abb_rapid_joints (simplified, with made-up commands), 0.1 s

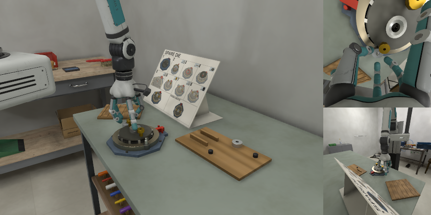R joints -2 44 117 4 19 -129, 497 23 65, -2 2 -100, -60 80 3, 36, tips 0 -26 146, 113 -37 129, 15 21 147, -15 21 147, -113 -37 129. Torso joints 856. Base. Camera -108 -552 433, 76 53 -37, 56 -83 -3
MoveAbsJ [-2.1,44.4,117.1,4.2,19.4,-128.8], v10, fine, tool0;
g_MoveTo 36.4;
Set_thumb [0.0,-26.1,146.4];
Set_index [112.8,-36.9,129.2];
Set_middle [15.4,21.3,146.9];
Set_ring [-15.2,21.4,146.7];
Set_little [-113.1,-36.7,129.0];
Set_torso [856.5];
Set_base [0.0,0.0,0.0];

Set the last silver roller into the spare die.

MoveAbsJ [-1.8,43.6,117.4,4.1,19.9,-129.1], v40, fine, tool0;
g_MoveTo 36.3;
Set_thumb [0.0,-26.7,146.4];
Set_index [113.0,-37.1,129.3];
Set_middle [15.2,21.3,146.9];
Set_ring [-15.6,21.9,147.2];
Set_little [-113.1,-36.7,129.1];
Set_base [-0.1,0.2,0.0];
